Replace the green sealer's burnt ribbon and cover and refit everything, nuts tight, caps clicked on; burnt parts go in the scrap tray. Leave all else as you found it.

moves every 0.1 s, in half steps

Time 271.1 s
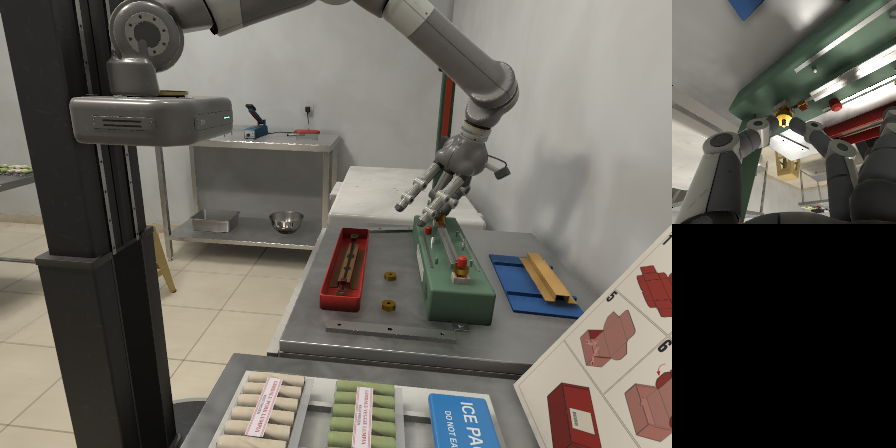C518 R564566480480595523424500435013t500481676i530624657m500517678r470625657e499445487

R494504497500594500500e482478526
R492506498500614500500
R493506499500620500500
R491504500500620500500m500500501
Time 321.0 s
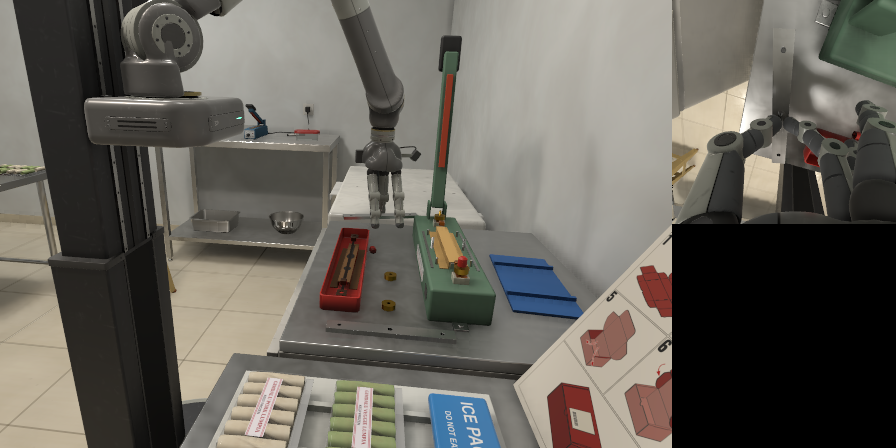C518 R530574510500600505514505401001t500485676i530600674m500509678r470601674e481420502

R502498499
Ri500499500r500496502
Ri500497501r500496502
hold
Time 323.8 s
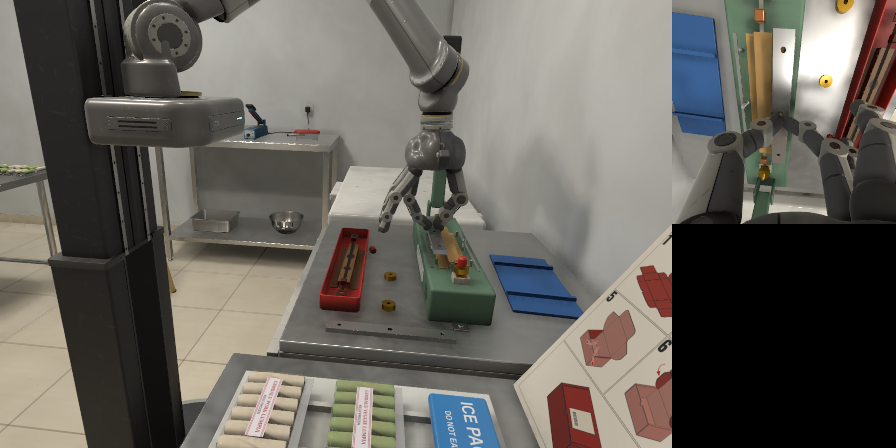C518 R550562448505600499401505512001t500485676i530595676m500509678r470595677e491426494

hold
hold
R498498501
R496498502
R498502501
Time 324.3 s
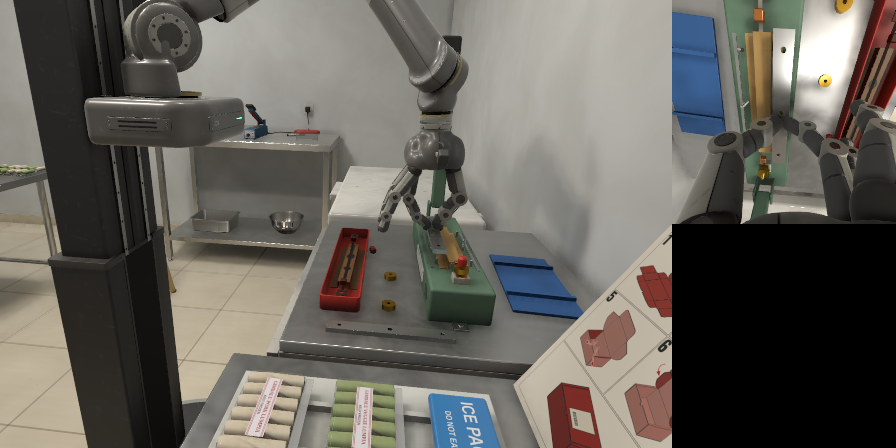C518 R550562448505600499401505511001t500485676i530595676m500509678r470595677e491425495

R500506500
R500510500
R500512500
R500512500
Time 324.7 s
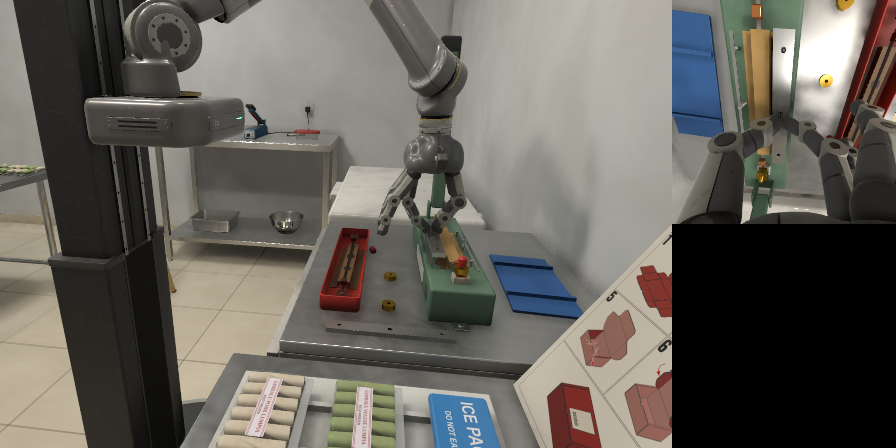C518 R550564448505600499401505511001t500485676i530595676m500509678r470595677e492427494

R499510498
R499510498
R500510500
R500510500
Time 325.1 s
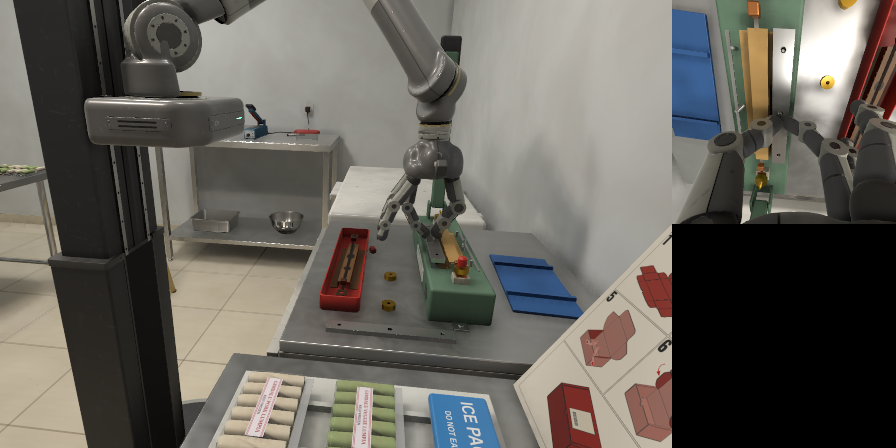C518 R550566448505600499401505512001t500485676i530595676m500509678r470595677e493428494

R500510500
R498510501
R498508501
hold
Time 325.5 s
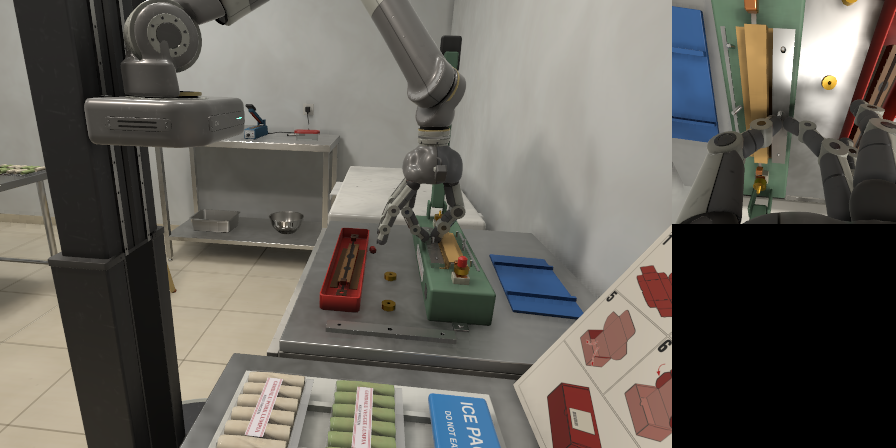C518 R550569448505600499401505511001t500485676i530595676m500509678r470595677e494429494

R499502498
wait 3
Rt500533480i500503499m500455466r500503498
Rt500520490i500513493m500472483r500514492
Rt500505498i500521488m500496497r500524485
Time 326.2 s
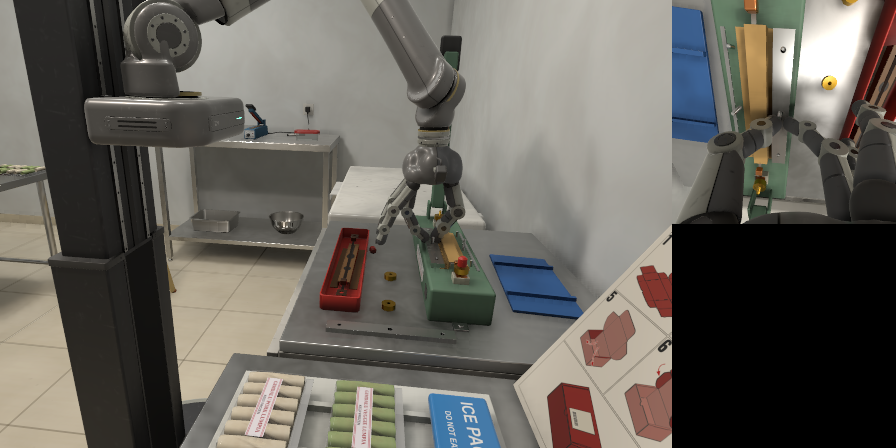C518 R550569448505600499401505511001t500485676i530597675m500509678r470596676e494429494

Rt500499500i500517490m500506500
Rt500498500i500516489m500507500r500514490
Ri500511491r500508494
Rt500498500m500502501r500506495
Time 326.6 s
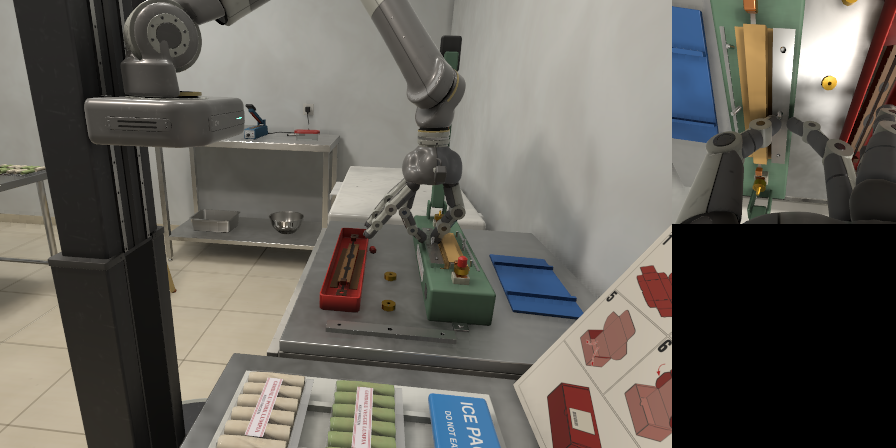C518 R550569448505600499401505511006t500484676i530619662m500514678r470620661e494429494

Rr500504497
hold
hold
R500488500t500499500
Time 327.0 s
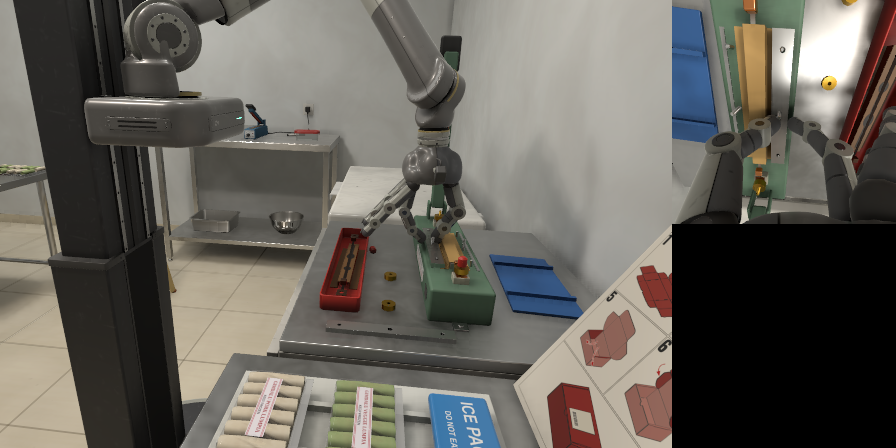C518 R550569448505600499401505511008t500483676i530625657m500515678r470625657e494429494

R498472501500498500500t500495500m500504500
R491452509503482501500t500490500m500509500
R484440520506462503500t500492500
R470458532508436507500
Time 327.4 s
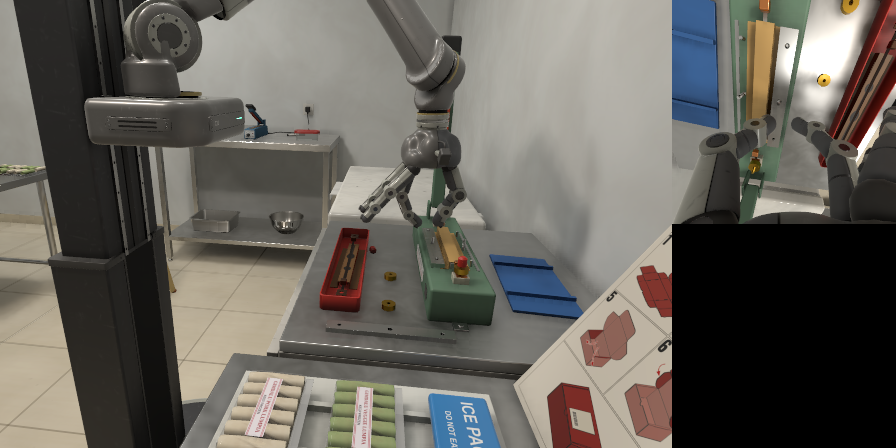C518 R548560450504600502400505497023t500476676i530625657m500522678r470625657e489422492

R457486543507412510500
R455500551508402511500
R455500551508402514500
R455500551504402516500
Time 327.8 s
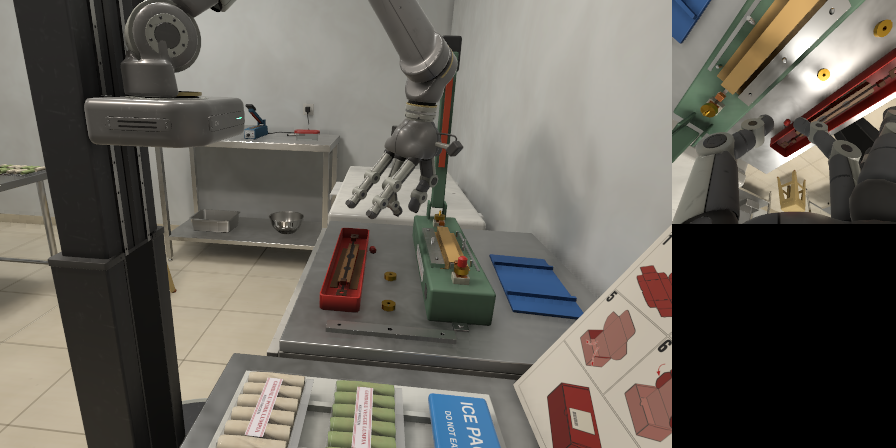C518 R539558459495600507420500439026t500474676i530625657m500524679r470625657e485415486

R455502551501404515500
R458516552499408514500
R461534546498416513500
R475556529498448510500
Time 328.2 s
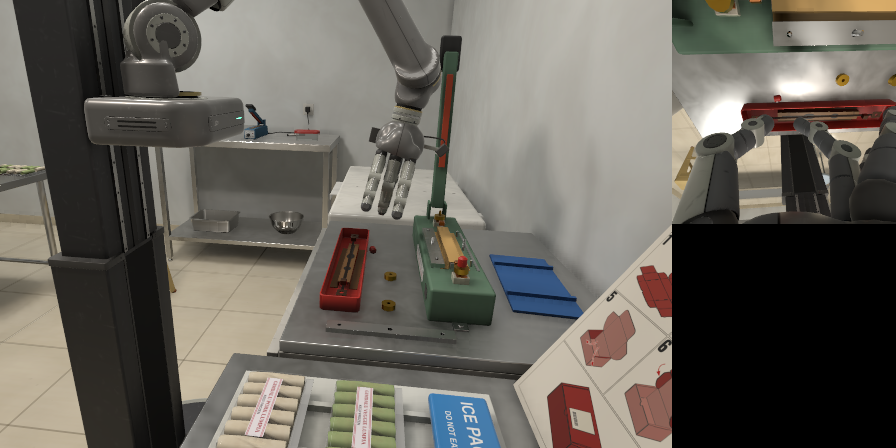C518 R528561471481598496489494401026t500474676i530625657m500524679r470625657e484415491

R491568512498480505500
R498574501
R500568500
R500540500
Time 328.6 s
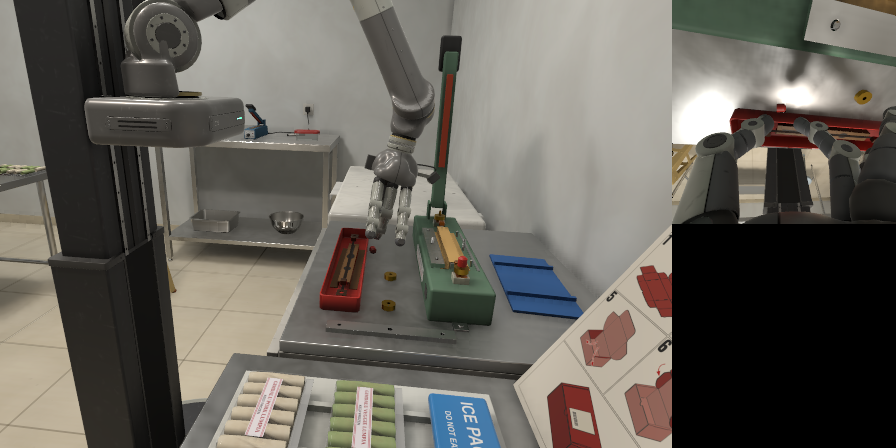C518 R527577473478597493499493400026t500474676i530625657m500524679r470625657e492426493

R500512500
R500500500501500497500
R499498498
hold
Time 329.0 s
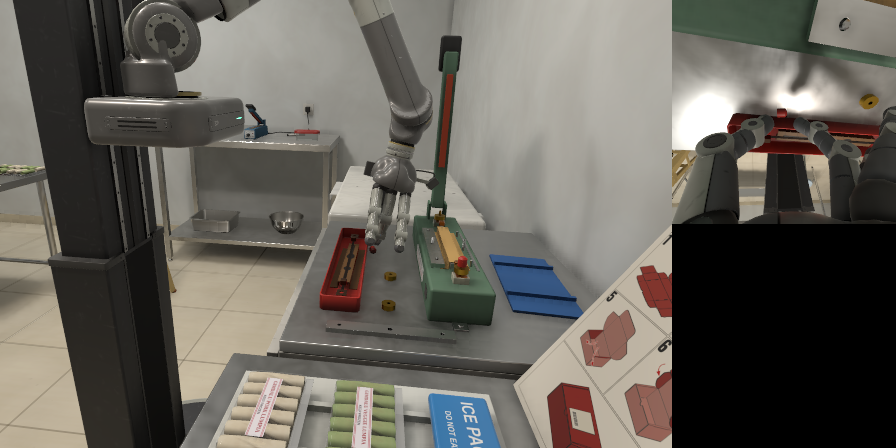C518 R527579473479598494499493400026t500474676i530625657m500524679r470625657e492427493

hold
R500500500
hold
R500504500501500502500
R498518501501496506500
R498534501500494509500
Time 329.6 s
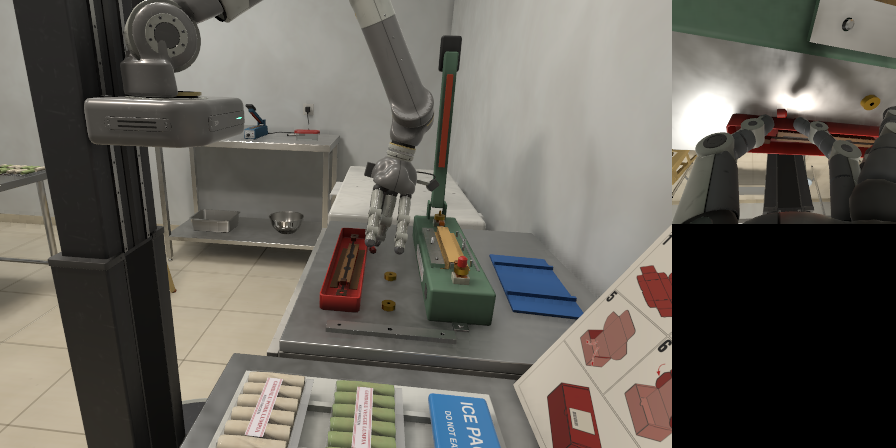C518 R527580473477597494500494400026t500474676i530625657m500524679r470625657e494428493

R496534500499496507500
R494524501t500504500m500495500
R496512500t500505500m500494500
R496508497m500494499
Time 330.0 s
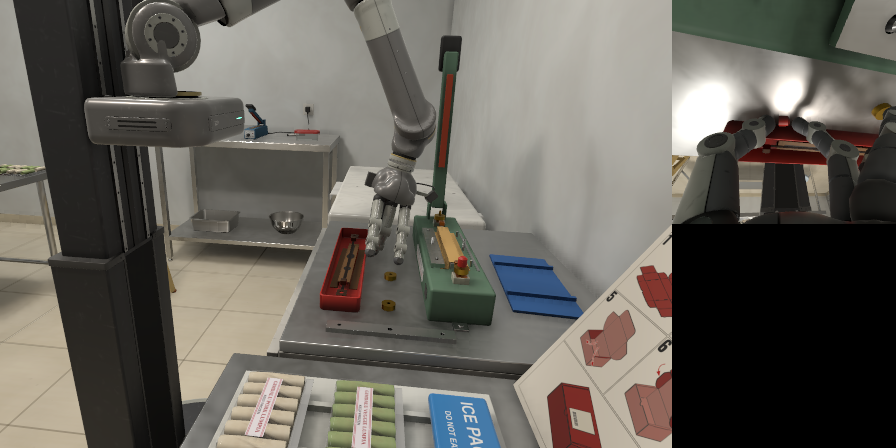C518 R526585473474596493502494400020t500476676i530625657m500520679r470625657e497433494

Rt500504500m500494499
Rt500504500m500494500
Rt500504500
Rt500504500m500499500
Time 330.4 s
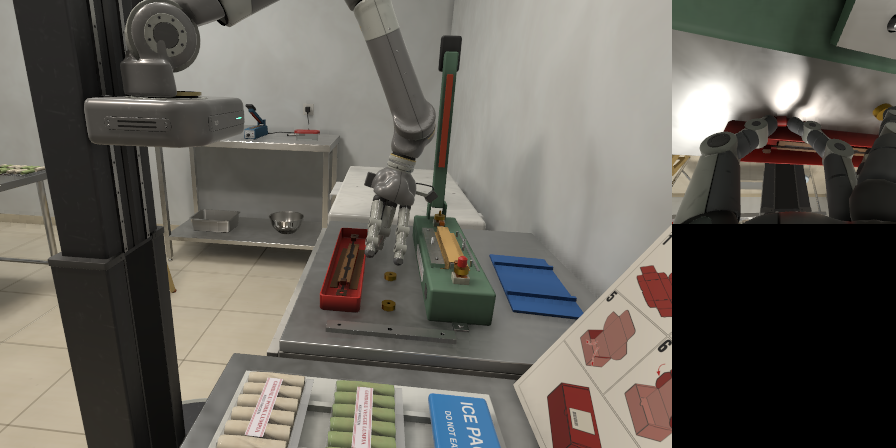C518 R526585473475597494502494400013t500479676i530625657m500515678r470625657e497433493

Rt500501500i500499501m500496498r500499501
R498500496t500504498i500494505m500491496r500496504
R500492496i500493506r500491508
R504478500t500504499i500492506m500494498r500491507
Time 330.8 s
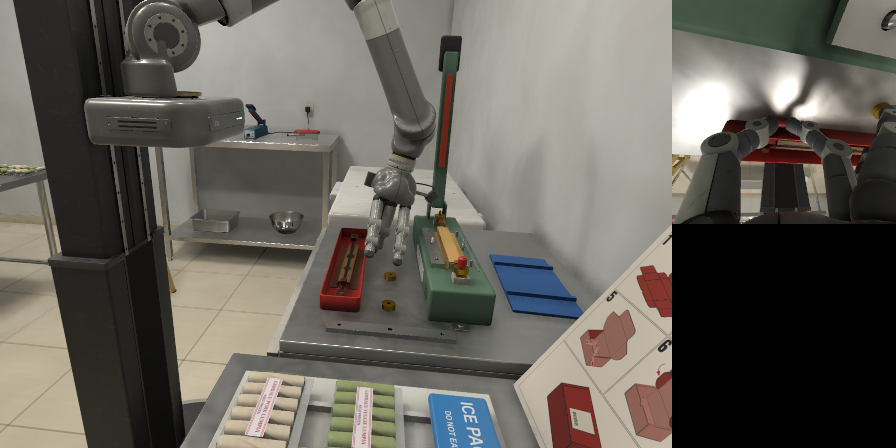C518 R526585473474596494502494400008t500480675i530621660m500512677r470622659e496432493

R509468504t500501500i500492506m500499500r500493506
R508478502i500492506r500496503
Rt500500501i500509492m500502502r500510492
Rt500502501m500499502
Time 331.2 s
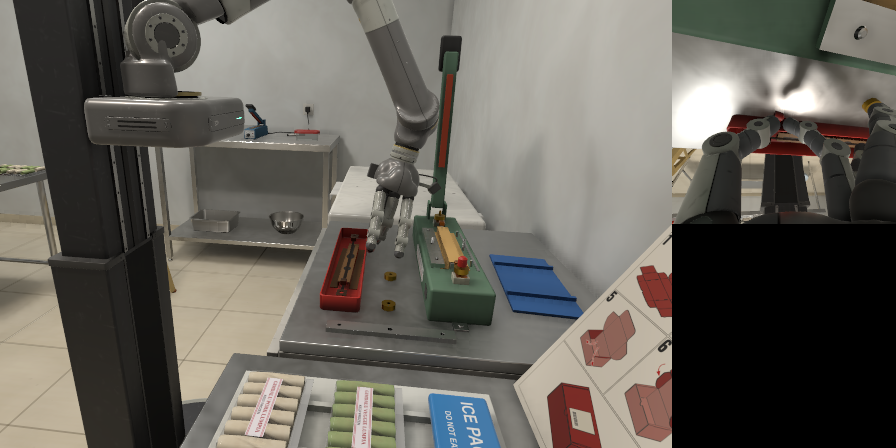C518 R527580473474596493502493400004t500482675i530614665m500509677r470616664e495430494

hold
Rt500503501m500497501
Rt500504500i500502499m500498500
Rt500504500
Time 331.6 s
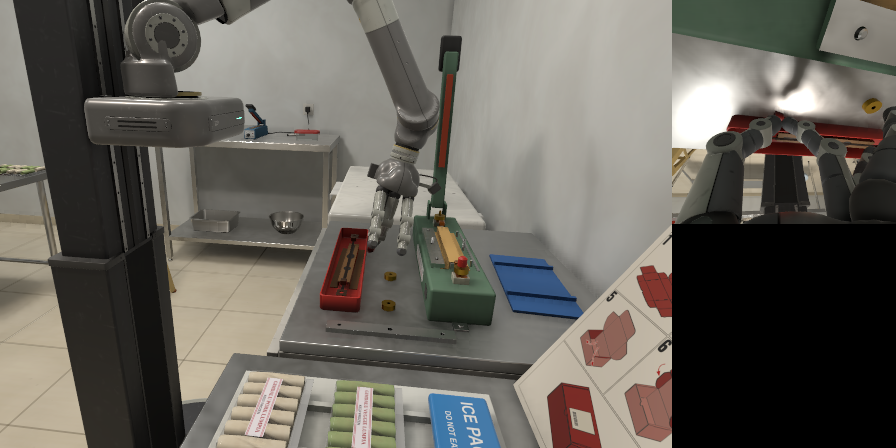C518 R527580473474596493502493400000t500485676i530625656m500507678r470623658e495430494

Rt500505500
R498496501501500497500t500505500
R500484500502500487500t500502499i500498501m500496498r500501499
R500468500505494475500t500502498i500495505m500494497r500498501
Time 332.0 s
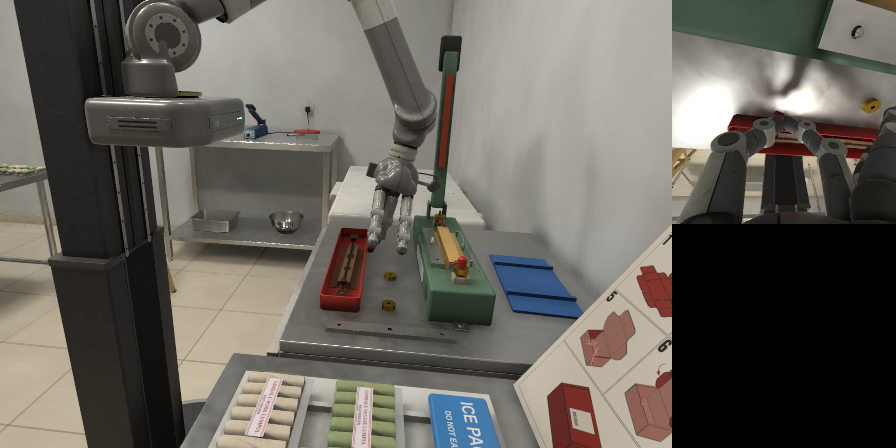C518 R528579473478597494502494400000t500488676i530624657m500508679r470623658e493427493

R496436488507462476500t500502498i500493506r500496503
R495410478510428481500t500503499i500493506r500497503
R494400472512412484500i500494505r500499500
R494406472512416489500i500495504r500501499
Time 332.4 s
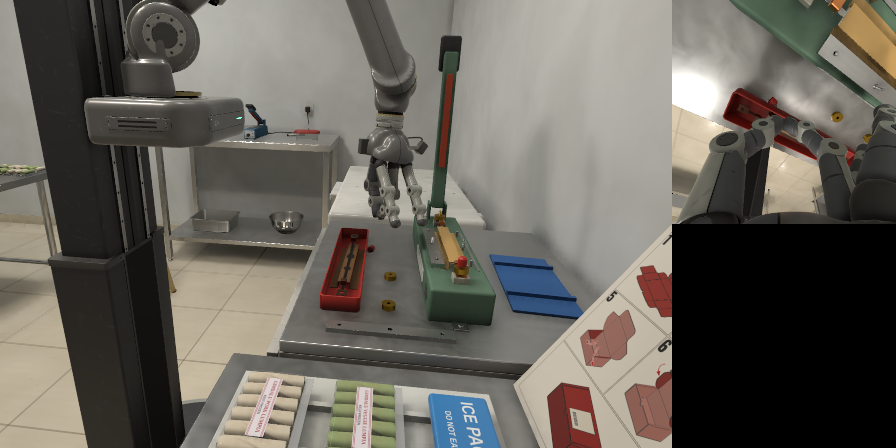C518 R527561470497600497546498411000t500488676i530617664m500507678r470616664e479407480

R498442483509450495500r500499501
R500482496504484500500i500499501r500495503
Rt500502499m500495498r500497502
Ri500501499
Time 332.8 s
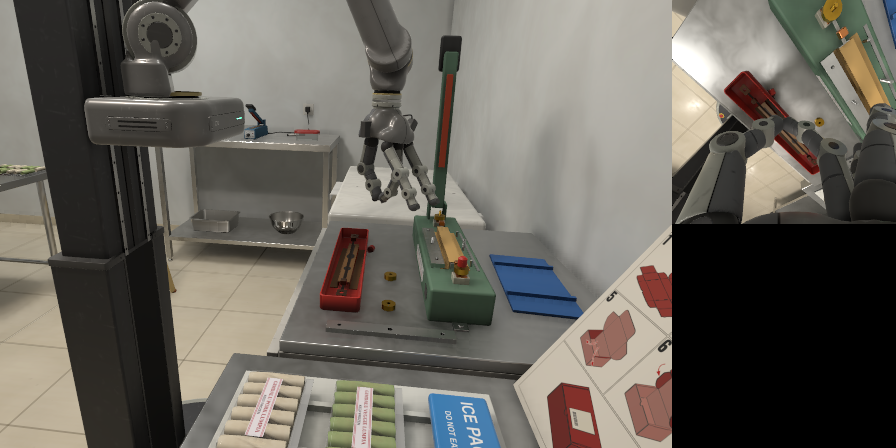C518 R527554468500600501565500424000t500488676i530615666m500507678r470613666e473401472

Rt500501499i500502498m500496499r500498501
Rt500492503i500504497m500508503r500499500
Rt500467509i500504497m500529508r500505496
Rt500442507i500505496m500556506r500511492
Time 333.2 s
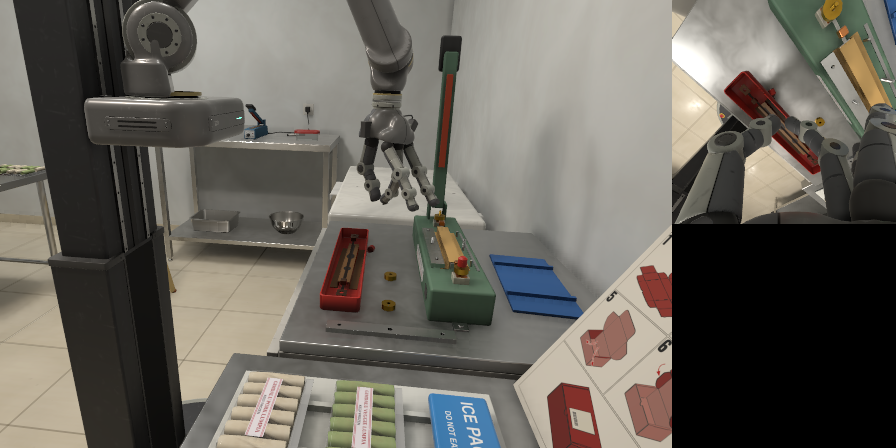C518 R527554468500600501565500424016t500478680i530616665m500517682r470613666e474402473

Rt500437500i500505495m500565499r500511491
Rt500452494i500507494m500551494r500507494
Rt500471492i500507494m500531492
Rt500483493
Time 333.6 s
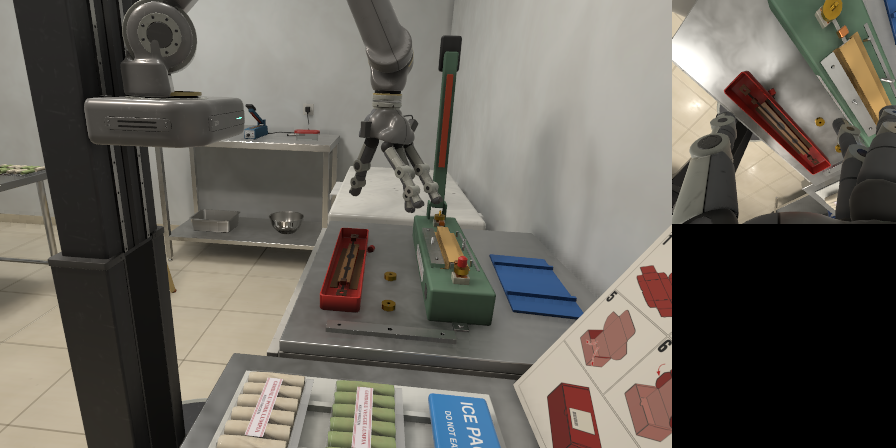C518 R527554468500600501565500424139t500419681i530622660m500581682r470624658e474402473

Rt500490495m500506497
R500500500500494500500t500500498m500498499
R500500504500460500500t500510499m500488500
R500500509500426500500t500511500m500488500
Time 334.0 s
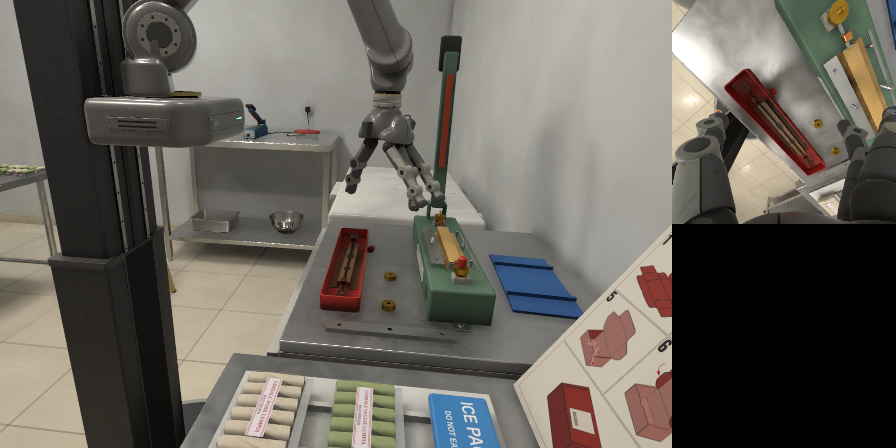C518 R527554468500600501574500433147t500413677i530624657m500584679r470624657e474402471

R500498509499412498500t500510499m500489499
R500498509500410500500t500508499m500489499
R501500511500410500500t500507500m500489500
R501500511500410500500t500507500m500487500
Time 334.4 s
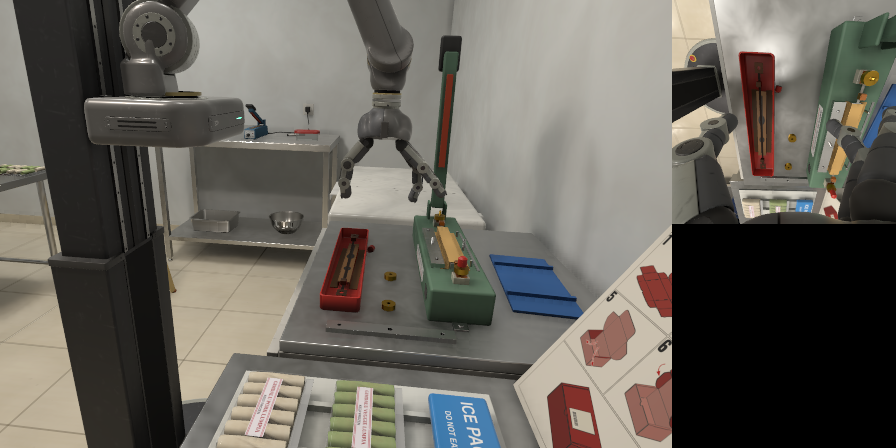C518 R527554470500600500600500496120t500425676i530624657m500568678r470624657e474401466

R500500509500410500500t500507500m500487500
R500498509500410500500t500508499m500488500
R501498511500410500500t500508499m500488500
R501500511500410500500t500508500m500488497
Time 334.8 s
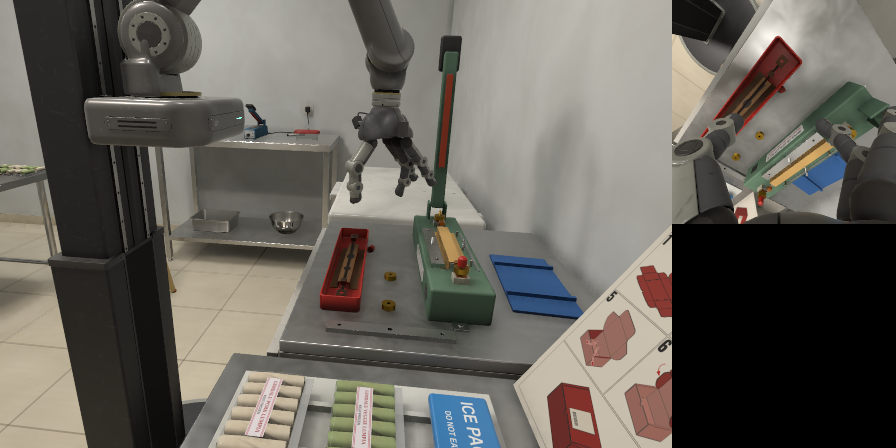C518 R527553473500600500579500562096t500433676i530624657m500553678r470624657e475401461

R500500509500410500500t500509500m500488492
R500500509500418500500t500510500m500487485
R501502506500450500500t500511500m500488486
R501506502501484502500t500510500m500489491
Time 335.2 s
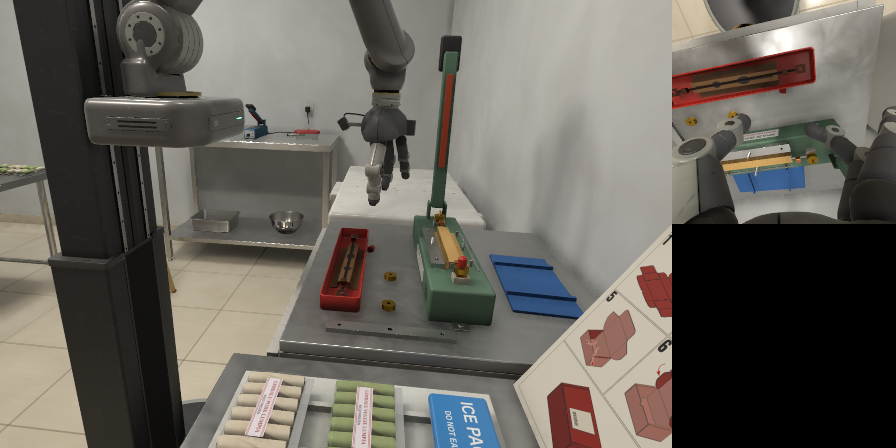C518 R527554474501600500533500594068t500444676i530624657m500535664r470624657e476402456

R500506500t500511495m500490496
R499506498t500512489m500494499
R497506499t500512486m500495500
R498508501t500513486
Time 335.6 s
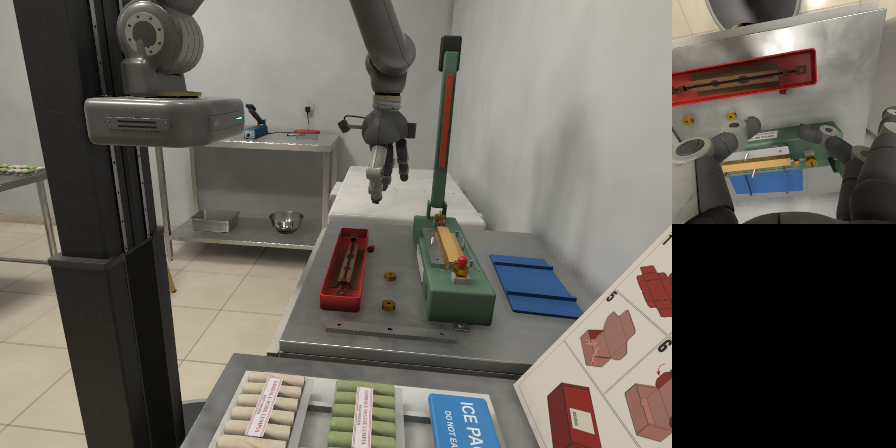C518 R527555474500600500532500595046t500457669i530624657m500526660r470624657e477403456

R501508502t500510491
R502512499t500507496
R500536500502500504500t500505500
R500562500506500506500t500501502
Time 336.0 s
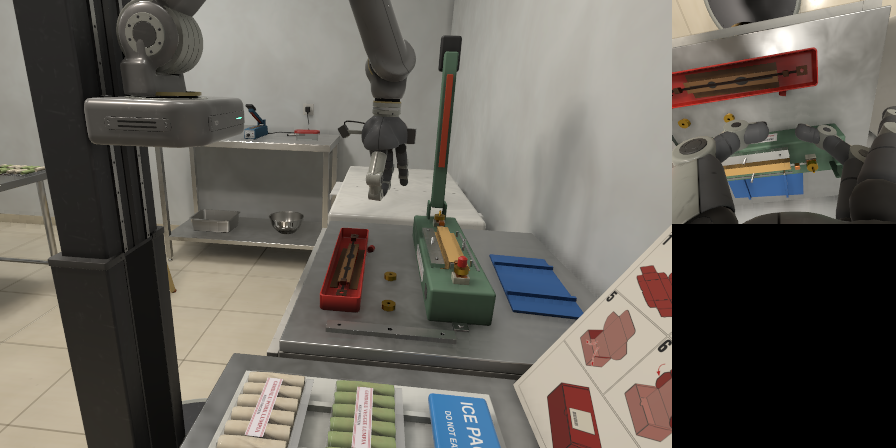C518 R527559475499600501532500595031t500470657i530624657m500524660r470624657e481406456

R502576499506500508500t500503501
R502578499506500508500t500503500
R500576500506500508500
R498570501506500508500
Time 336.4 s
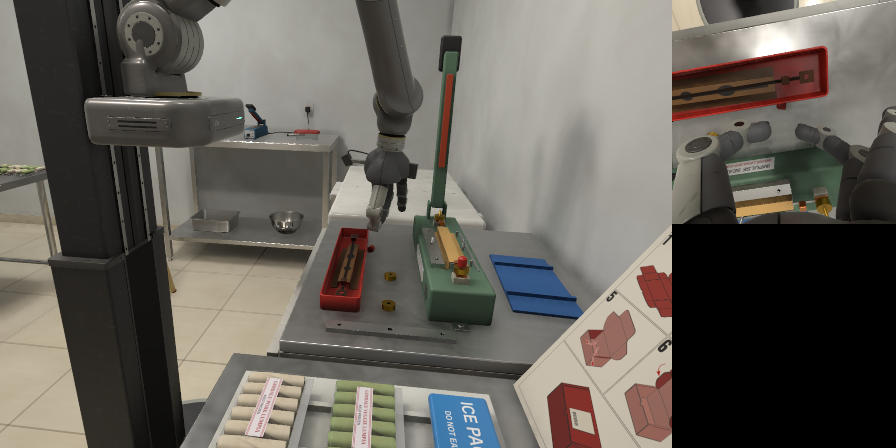C518 R527577475492599506532497595028t500472658i530624657m500524660r470624657e494419452

R500542500
R499514498
hold
R497498499500500500500
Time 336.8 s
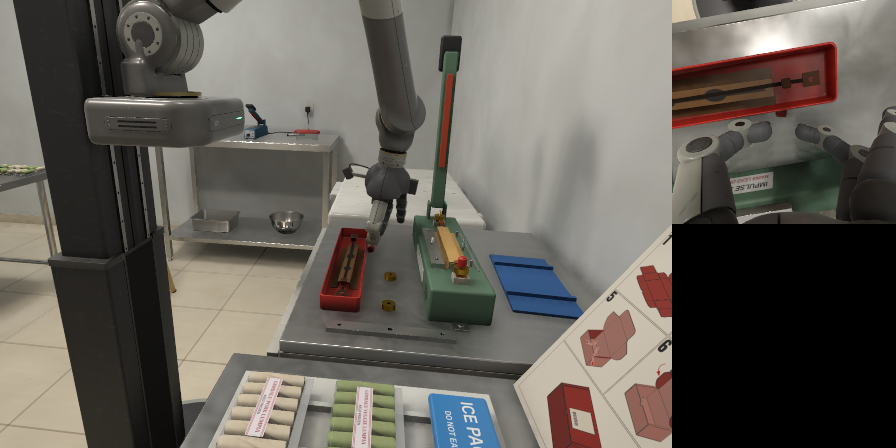C518 R527582475490599507532496595028t500473658i530624657m500524660r470624657e498424450

hold
hold
hold
hold
